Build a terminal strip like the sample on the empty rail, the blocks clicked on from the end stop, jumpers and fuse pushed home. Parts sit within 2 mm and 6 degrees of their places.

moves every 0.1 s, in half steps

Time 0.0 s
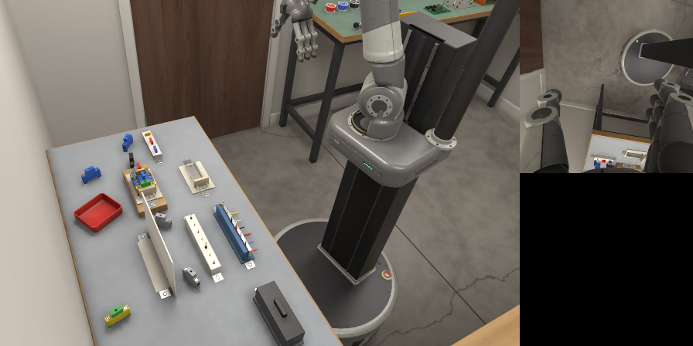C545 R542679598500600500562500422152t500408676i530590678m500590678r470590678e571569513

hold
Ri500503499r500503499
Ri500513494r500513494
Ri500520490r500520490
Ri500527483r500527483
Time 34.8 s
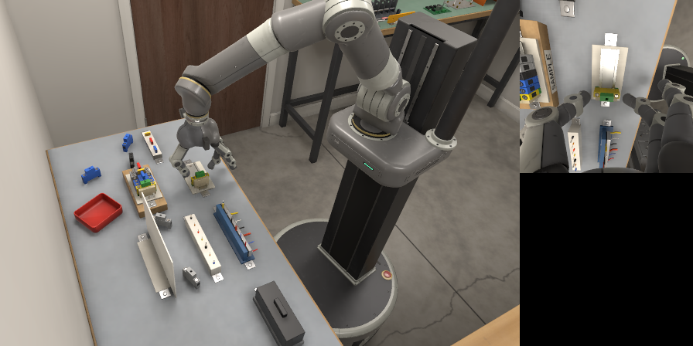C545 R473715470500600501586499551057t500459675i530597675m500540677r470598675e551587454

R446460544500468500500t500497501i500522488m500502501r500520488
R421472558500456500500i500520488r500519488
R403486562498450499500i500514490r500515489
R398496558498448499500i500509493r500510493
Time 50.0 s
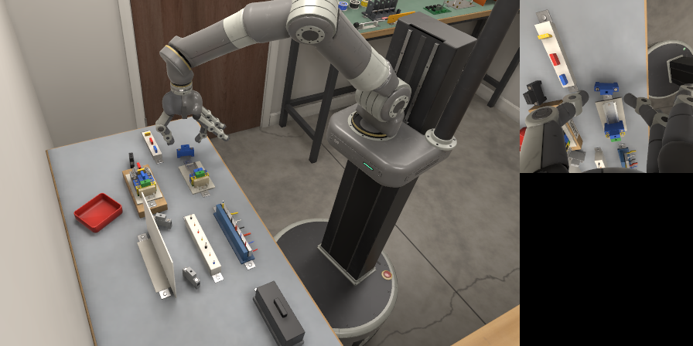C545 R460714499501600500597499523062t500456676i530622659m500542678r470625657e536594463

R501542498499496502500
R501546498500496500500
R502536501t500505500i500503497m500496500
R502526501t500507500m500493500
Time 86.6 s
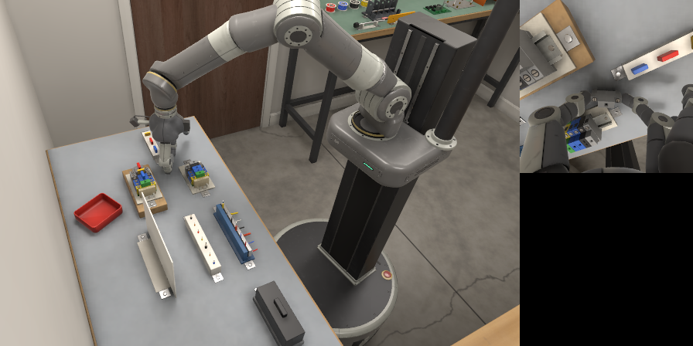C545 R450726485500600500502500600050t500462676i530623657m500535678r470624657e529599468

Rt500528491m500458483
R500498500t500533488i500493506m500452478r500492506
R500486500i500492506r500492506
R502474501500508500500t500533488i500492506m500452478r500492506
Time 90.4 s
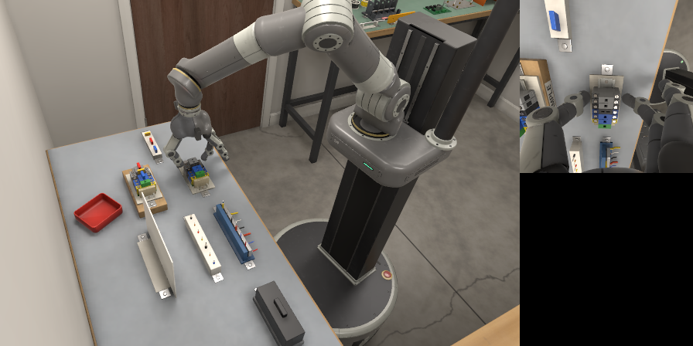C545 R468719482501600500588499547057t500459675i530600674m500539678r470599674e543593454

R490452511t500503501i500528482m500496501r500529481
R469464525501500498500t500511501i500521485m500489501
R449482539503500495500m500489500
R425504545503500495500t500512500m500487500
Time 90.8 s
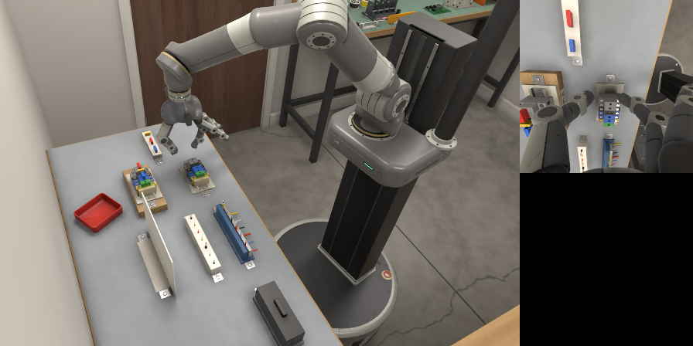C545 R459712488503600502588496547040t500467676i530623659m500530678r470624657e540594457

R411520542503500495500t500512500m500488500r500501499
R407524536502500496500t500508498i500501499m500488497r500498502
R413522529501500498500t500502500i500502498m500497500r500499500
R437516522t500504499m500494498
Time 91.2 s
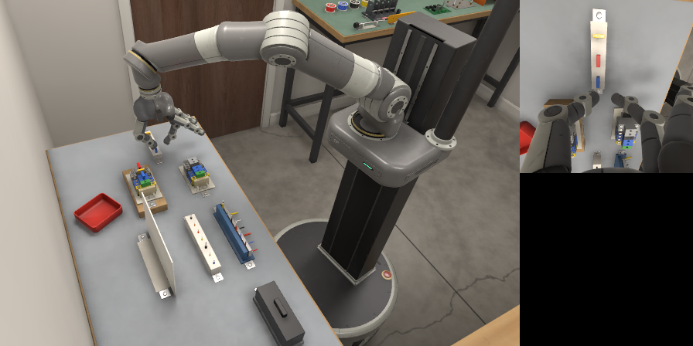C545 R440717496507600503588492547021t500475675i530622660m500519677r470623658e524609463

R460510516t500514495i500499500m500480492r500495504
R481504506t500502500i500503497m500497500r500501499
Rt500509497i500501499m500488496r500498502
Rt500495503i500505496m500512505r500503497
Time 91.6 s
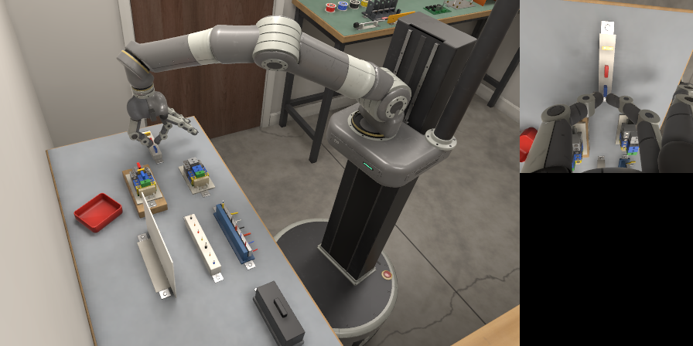C545 R437718497506600503588493547001t500483673i530619662m500507674r470622659e520614466

Ri500505496r500503498
R502502501
R500512500i500503497
R500524500t500503500m500496500
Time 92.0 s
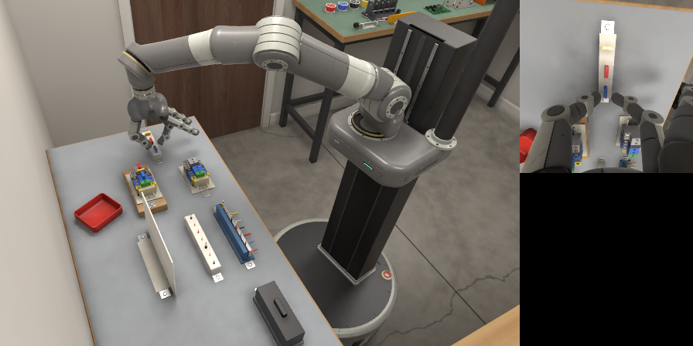C545 R437720497506600503588493547017t500478676i530624658m500519678r470625656e520614465

R500526500t500505500
R500518500m500495500
Rt500505500m500495500
R502502501t500505500m500495500
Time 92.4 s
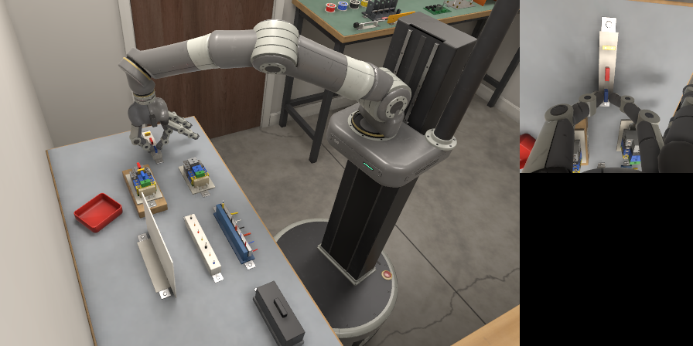C545 R437723497506600503588493547005t500484676i530624657m500513678r470625657e519616465

Rt500505500m500495500
R500500500t500501499m500497499
Rt500505498i500496503m500491496r500497502
Rt500509495i500493506m500484492r500493506
R500498500t500511495i500492506m500483492r500493506
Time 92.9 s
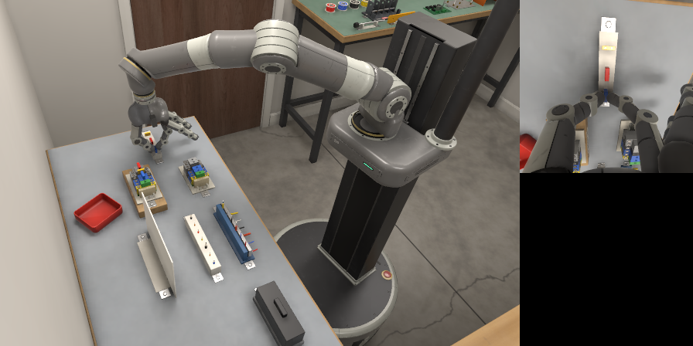C545 R437723497506600503588493547002t500485676i530621660m500510678r470622659e519616465

R500484500t500511495i500492506r500492506
R503470499i500492506r500492506
R517460489i500492505r500492506
R537454476i500492505r500492505
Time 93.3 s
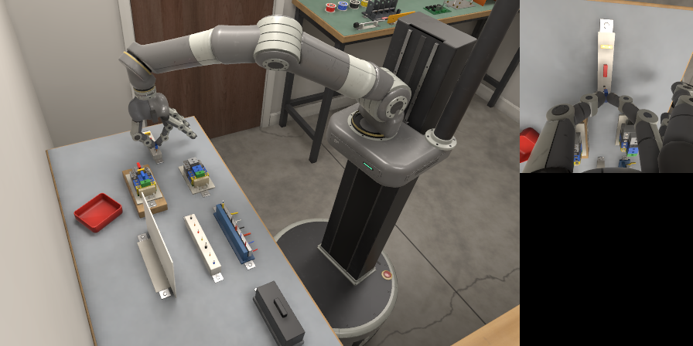C545 R438717496506600503588494547001t500486675i530611667m500510678r470612667e521612464

R560456459i500492505r500492505
R578460445i500492505r500492505
R585468436i500492505r500492504
R586478434i500492504
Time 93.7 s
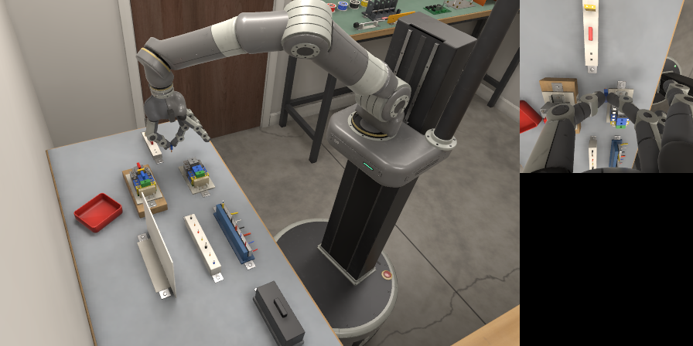C545 R454709485505600503588494547001t500486675i530601673m500510678r470602673e536598456

R587494437
R583506444i500496502r500495502
R563510461
R540510480
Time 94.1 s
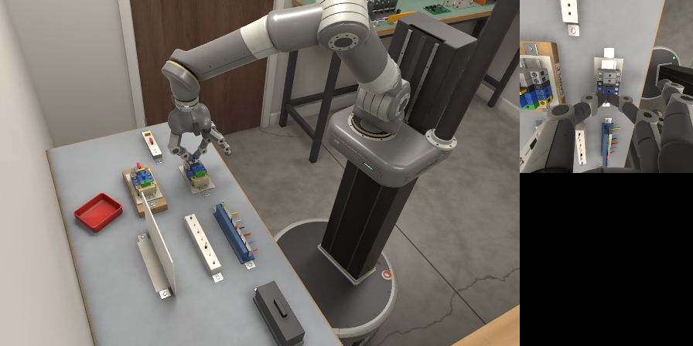C545 R471709473505600503588494547001t500486675i530596676m500510678r470596676e550590451

R517506493
R505502498
hold
hold
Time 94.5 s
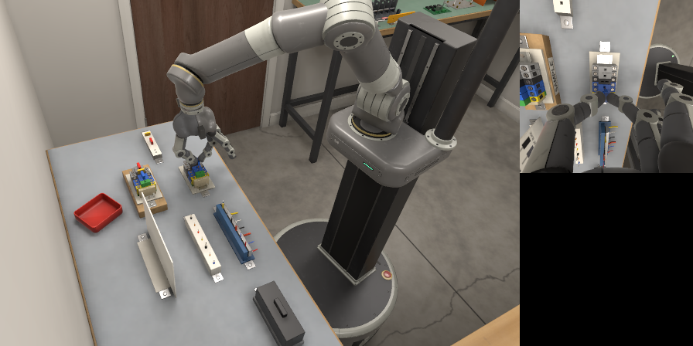C545 R473710472506600503588494547001t500486675i530595676m500510678r470595676e551589450

R499506497t500513494i500501499m500480490r500501500
R499512497501502498500t500520491m500470484
R499512497t500521490m500468482
R500512500i500499500r500499500
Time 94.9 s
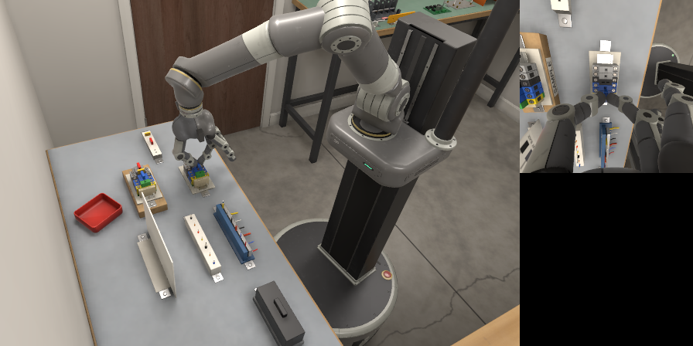C545 R473712472507600503588493546000t500487675i530596676m500510677r470596676e550590449

R502514501
R502516501
R500520500e492504503
R501522498
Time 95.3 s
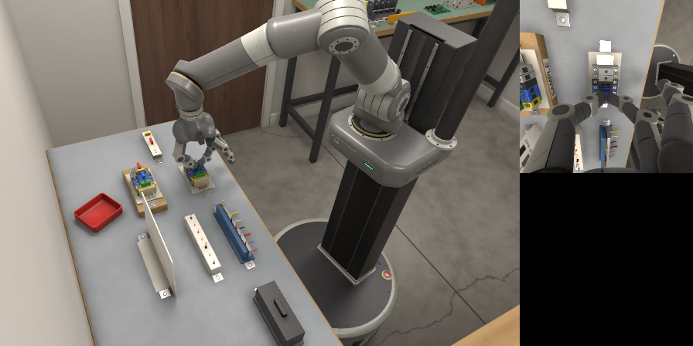C545 R473715472506600503588493546000t500487675i530594676m500510677r470595676e549591449

R501520498
R501516498
R503510499
R503504499
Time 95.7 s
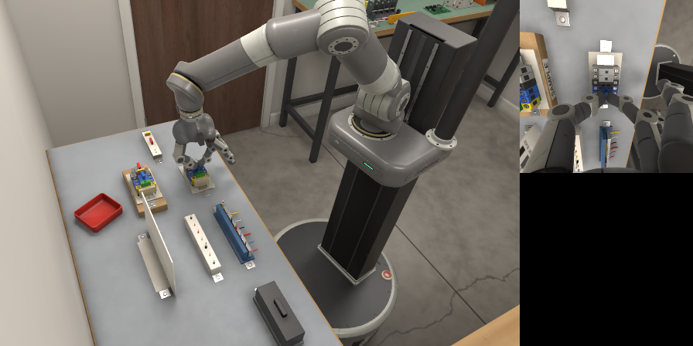C545 R473715472506600503588493546000t500487675i530594676m500510677r470595676e549592449

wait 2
R500504500t500515493m500475487
R500502500t500505498m500491497
Rt500499500m500501500
R500498500t500498500m500502500
R500484500t500497500m500503500
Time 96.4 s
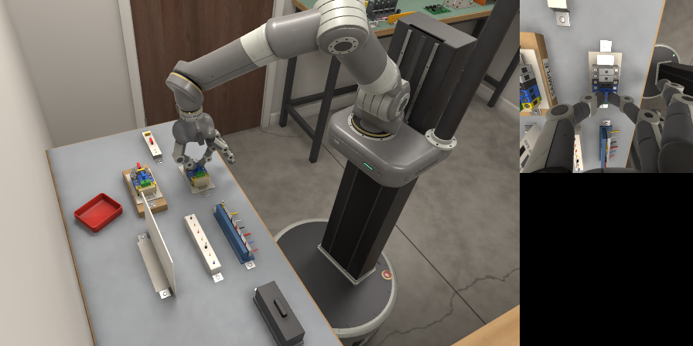C545 R473714472507600503588493546005t500485675i530594676m500513678r470595676e549591449

R497470505t500496500m500503500
R477466527t500495500i500514493m500506500r500514493
R455474549i500520489r500517491
R427490568t500497500m500504500r500517490
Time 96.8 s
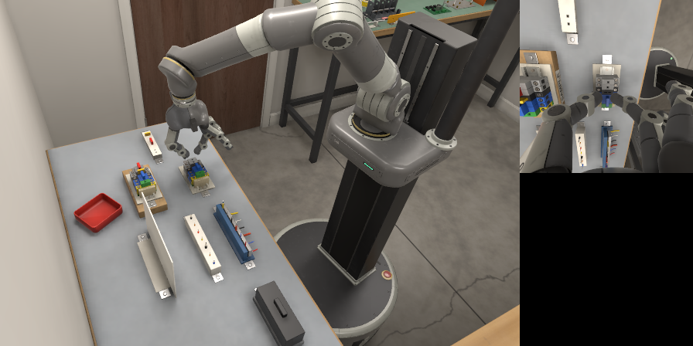C545 R466708479506600503588493546014t500480675i530609668m500518678r470608669e547591452

R408504574i500515490r500516489
R400516572i500512491r500513490
R401526570499498502500i500509493r500509493
R403534569i500505496
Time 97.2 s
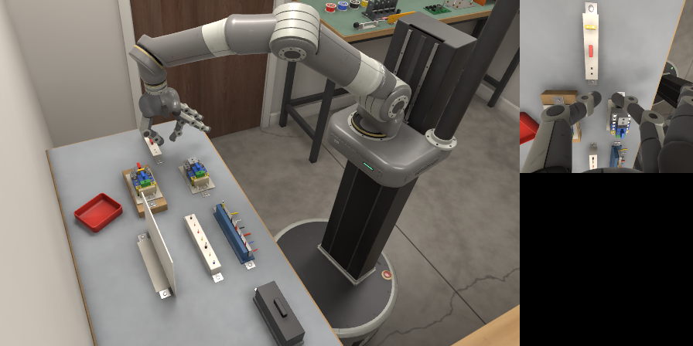C545 R444712495507600503588492547017t500479675i530623658m500519678r470622660e528604461

R412534567r500504496
R436528555r500503497
R460520538
R482510518i500501499r500504496
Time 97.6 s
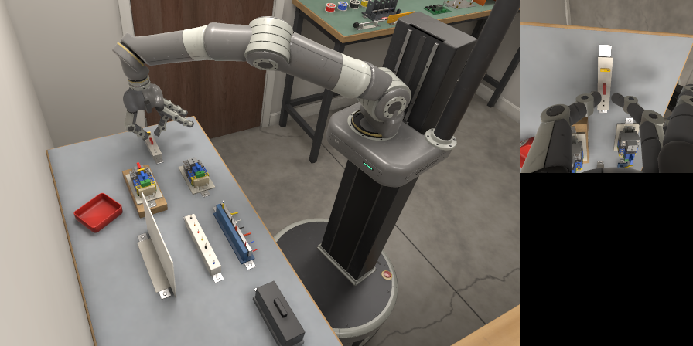C545 R432718506507600503588492547017t500479675i530624658m500519678r470622659e516617472

Rr500504496
hold
hold
R500512500
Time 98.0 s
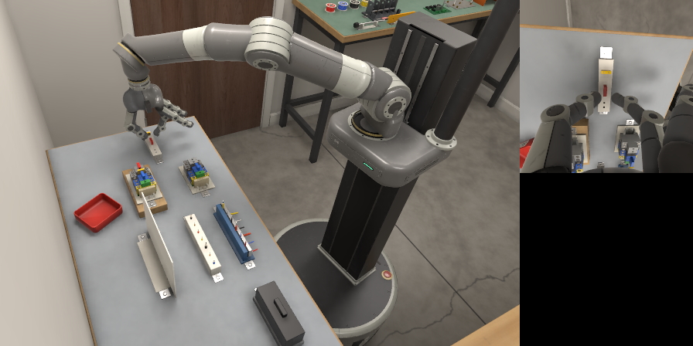C545 R432718506506600503588493547017t500479675i530623658m500519678r470622659e516617472

R500526500t500503500m500496500r500503498
R500526500
R500518500t500503500m500496500
Rt500503501m500496500
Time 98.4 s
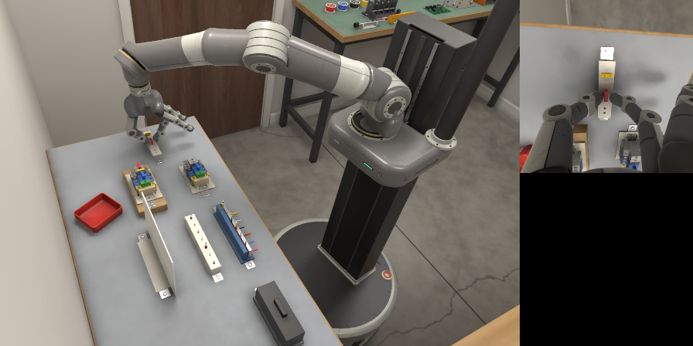C545 R432723506506600503588493547010t500482675i530623658m500515678r470624657e514620472

Rt500503501m500496500
Rt500504500m500496500
Rt500505500m500495500
Rt500502500m500499500
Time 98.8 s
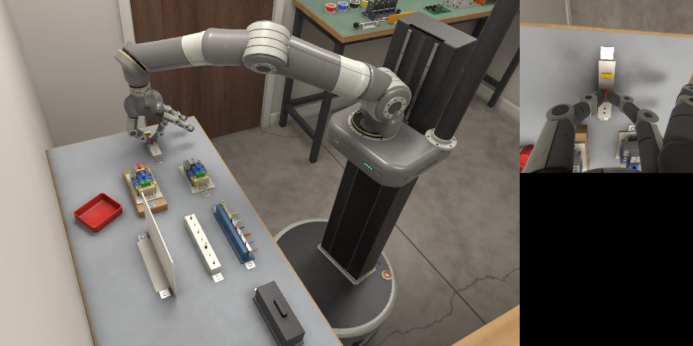C545 R432723506506600503588493547004t500485676i530623658m500512679r470625657e514620472

Rt500503498i500500499m500494497r500498502
Rt500507496i500497503m500487494r500493506
Rt500511495i500493506m500483492r500493506
R500498500i500492506r500492506
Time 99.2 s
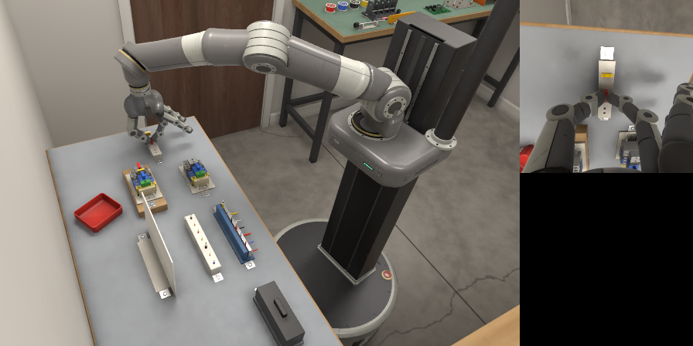C545 R432723506506600503588493547001t500486675i530618663m500510677r470619662e514620472

R500484500i500492506r500492506
R503470499i500493505r500492506
R519462489i500493505r500492505
R541460478i500494504r500492505
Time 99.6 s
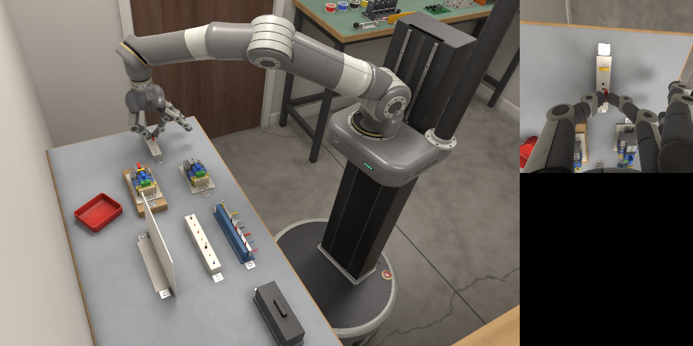C545 R435716505506600503588493547001t500486675i530609670m500510677r470608669e517616471

R565462461r500492505
R586468452i500499501r500492505
R594472445i500499501r500492504
R594478440
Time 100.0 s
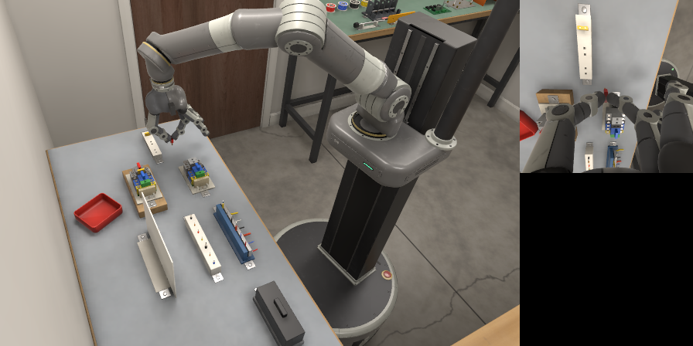C545 R453709494505600503588494547001t500486675i530606671m500510677r470599675e531600461

R587488437499500497500i500501499
R577496434r500497501
R554504447
R532508465
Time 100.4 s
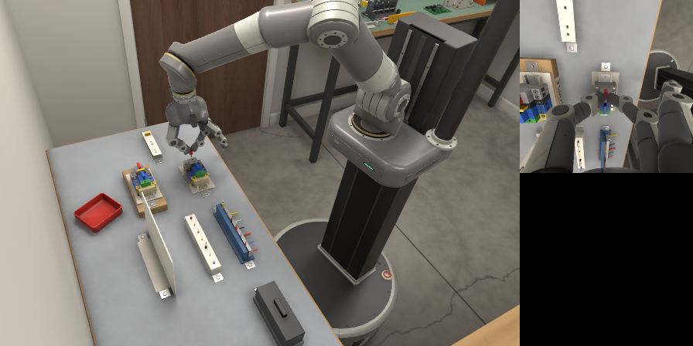C545 R468709481505600503588494547001t500486675i530603673m500510677r470595676e545591454

R513506484
hold
R502500501
hold
R500502500t500513495i500506496m500481491r500501500
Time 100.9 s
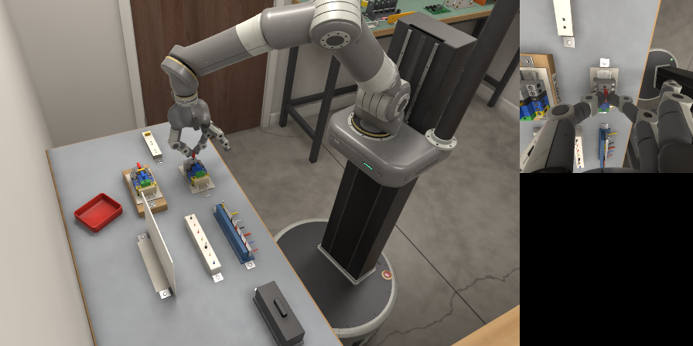C545 R469709480506600503588493547001t500486675i530603674m500510677r470595676e546591453

R500506500501502498500t500519491m500471484
R500512500503502499500t500520490m500469482
R498514499503502499500t500520490m500468482r500499500
R501512498i500504497
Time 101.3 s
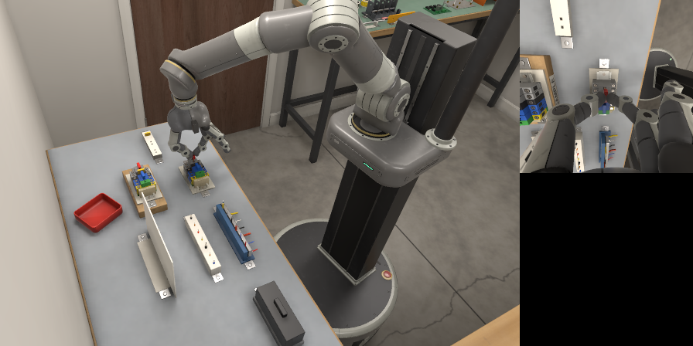C545 R469712480507600504588492546000t500487675i530604673m500510677r470596676e545592452

R500512500
R500516500
R500520500
R500522500
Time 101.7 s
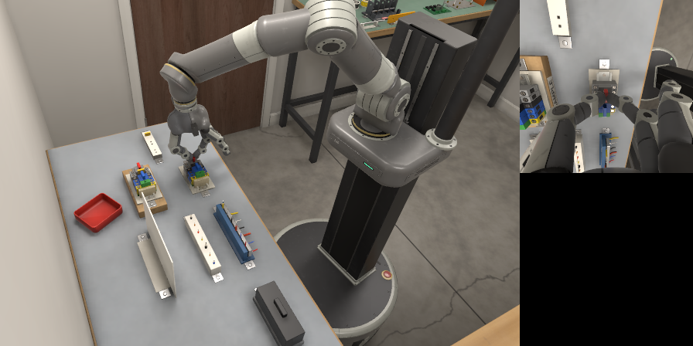C545 R469714480507600504589492546000t500487675i530602674m500510677r470595676e544594452

R500520500
R500516500
R502510501
R502504501
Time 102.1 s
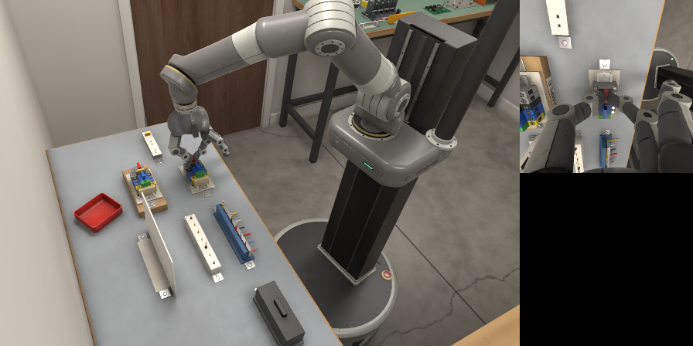C545 R469715480507600504589492546000t500487675i530602674m500510677r470595676e543594451

hold
hold
Rt500516492i500506497m500474486
Rt500508499m500482493r500505498
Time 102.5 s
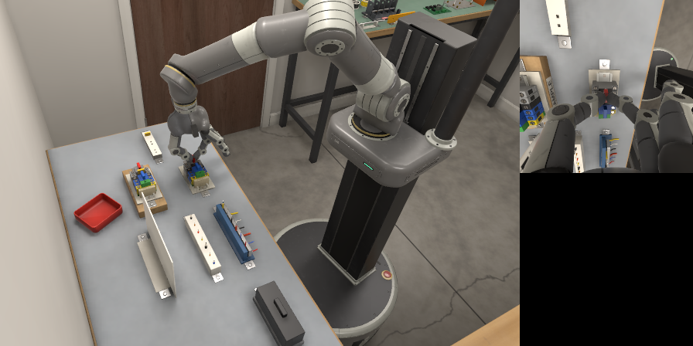C545 R469715480507600504589492546000t500487675i530605673m500510677r470595676e544594452

Rt500477509i500511492m500517506r500514493
Rt500443508i500515489m500548509r500520488
Rt500429501i500516488m500565505r500523484
Rt500442494i500511491m500563495r500516489
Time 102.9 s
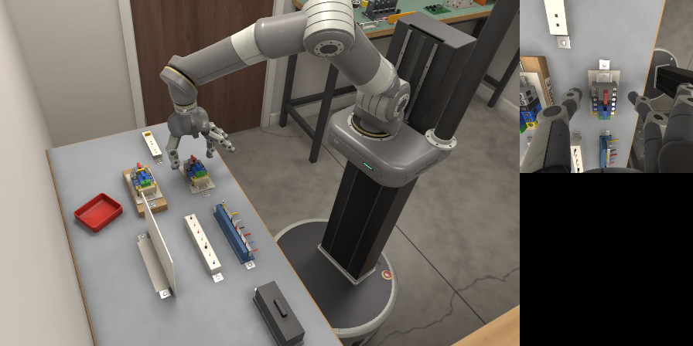C545 R469716480507600504588492546107t500432684i530621660m500562686r470618662e543594451

Ri500506495m500539492r500510492
Rt500483494i500503497m500520494
Rm500507497
R500498500t500500498m500498499
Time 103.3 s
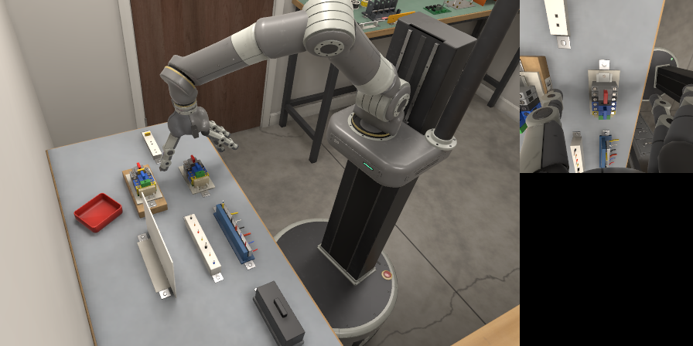C545 R469716480507600504589492546152t500409677i530624657m500590679r470624657e543594451

R500494500t500510499m500489499
R500492500m500489499e503492508
R500486500t500510499m500490499
R500482500t500508499m500489500
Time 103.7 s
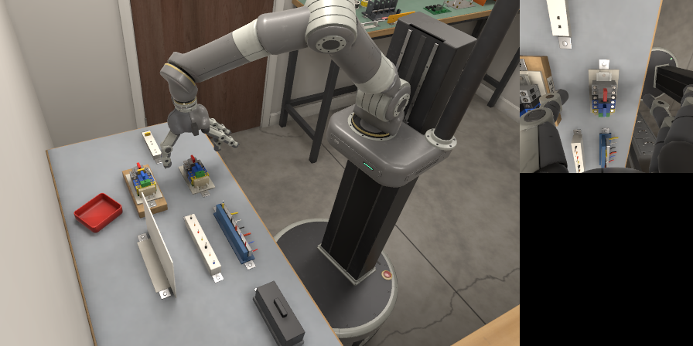C545 R469713480507600504589492546131t500421676i530625657m500576678r470624657e544593453

R497486501t500507499m500488500
R492492507t500506500m500488500
R484498514t500507500m500488500
R479502519499500502500t500507500m500488500
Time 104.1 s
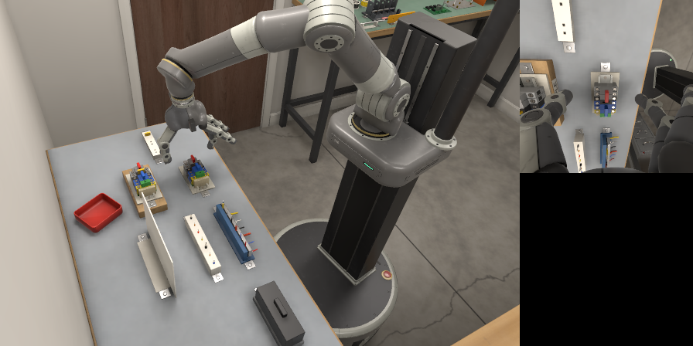C545 R466712482507600504588492546108t500429676i530625657m500561678r470624657e543593454

R472504524t500508500m500488500
R466506527t500509500m500488500
R461508532499500502500t500509500m500488495
R460510534t500509499m500488489
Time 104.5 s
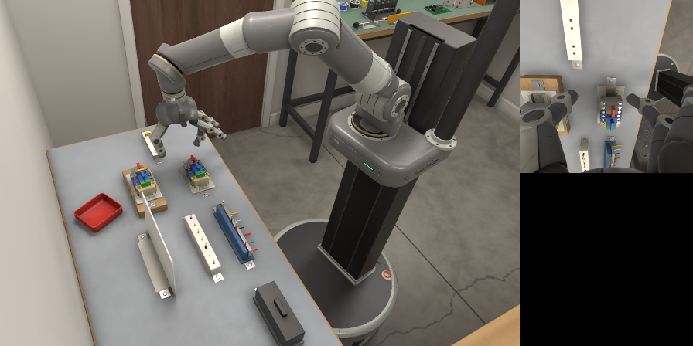C545 R458713489506600503589493546083t500438676i530625657m500545675r470624657e537597456

R462510534498498504500t500510500m500487483
R459510535t500510500m500489487
R459510535498500504500t500510499m500490493
R460512534498500504500t500511492m500490498
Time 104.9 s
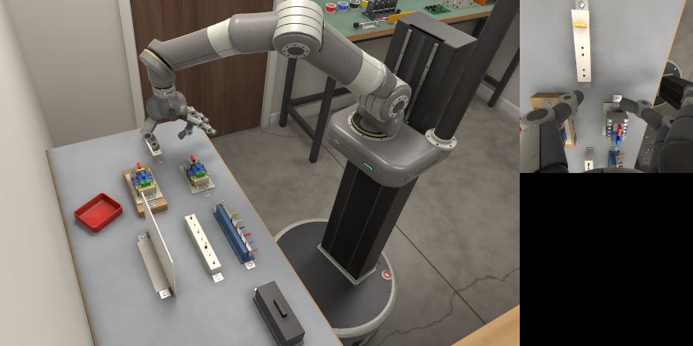C545 R450715496505600502588495547058t500449675i530625657m500530660r470624657e530602461

R460510534498500504500t500512488m500489500
R461510536498500504500t500513484m500495500
R461510536t500512488m500496500
R459510535498500504500t500509493m500498500
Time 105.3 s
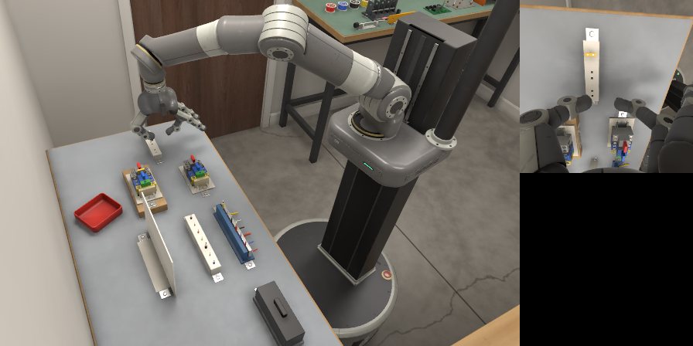C545 R441718504503600501588497547033t500466659i530625657m500522660r470624657e523608467

R460510534t500506498
R460510534500498504500t500505500
R463510533t500505501
R467506530t500503500i500499501m500498499
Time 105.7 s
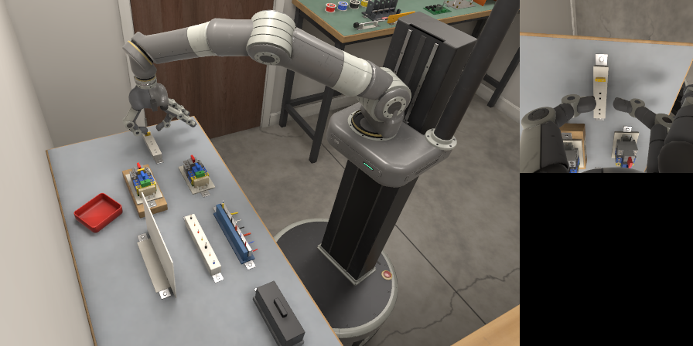C545 R432720511501600501588498548026t500472658i530625657m500521660r470624657e517615474

R472506524498500504500t500506498i500495504m500491496r500496504
R477506518t500502500i500500501m500499500r500501500
R485502512t500505498i500497502m500494497r500497503
R492500507t500502501i500503498m500504502r500501499
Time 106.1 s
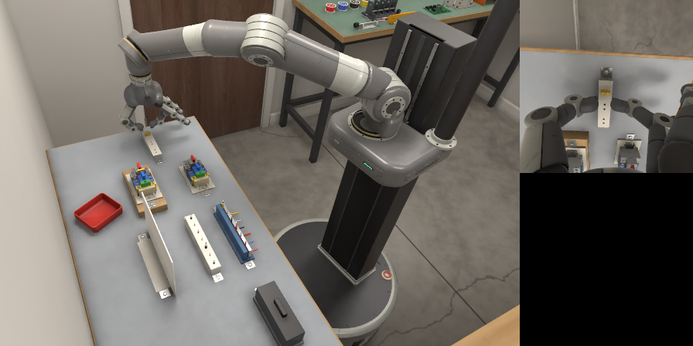C545 R428721515500600500588500548016t500476657i530622659m500516658r470623659e513619478

R496500503
Rm500505502
R500500500r500502498
hold
R500502500r500503497
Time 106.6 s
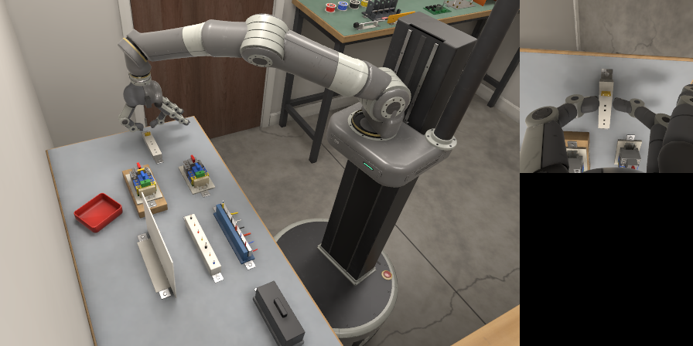C545 R427721515500600500588500548020t500477658i530624658m500520660r470622659e513619479

R500514500
R500526500
R500524500
R500516500
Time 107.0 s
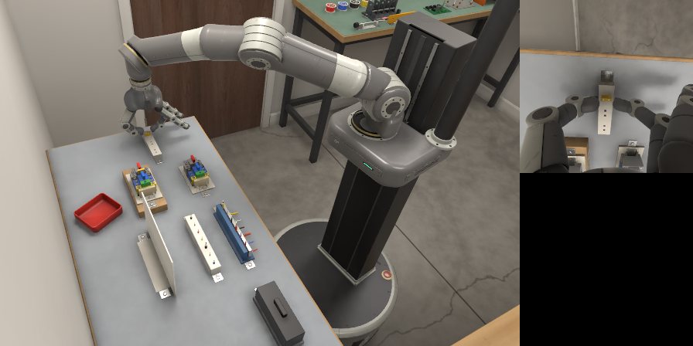C545 R427725515500600500588500548020t500477658i530624658m500520660r470622659e512621479

R502508501
hold
R500500500
Rt500504500m500496500r500502498
Rt500505500m500495500
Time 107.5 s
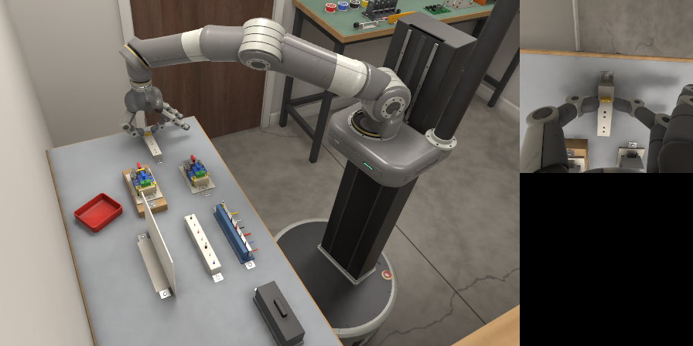C545 R427726515500600500588500548019t500477658i530624658m500520660r470622659e512622479

Rt500505500m500495500
Rt500504500m500495500r500503497
Rt500503500m500499500
Rt500500499m500497499r500503497
